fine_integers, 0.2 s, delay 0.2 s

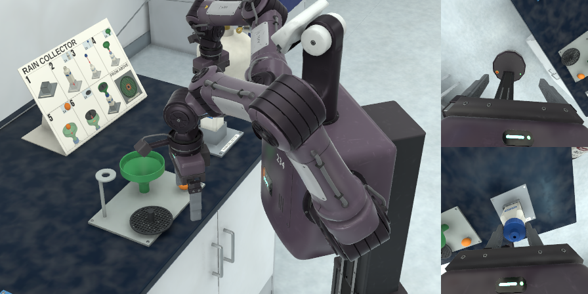R 44 -784 180, 0 0 -100, -88 -47 0, 46. L 302 -60 380, 0 0 -100, 0 -100 0, 110. Base. Camera 572 1089 1319, -23 -79 -57, -96 29 -1
4362,-78386,18035,-26897,16163,37,4583,30176,-6032,37953,-31393,17,33,11000,0,0,0

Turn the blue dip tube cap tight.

4290,-78473,18022,-17406,26154,-26,3987,30158,-6038,37952,-31400,18,11,11000,3,5,-1
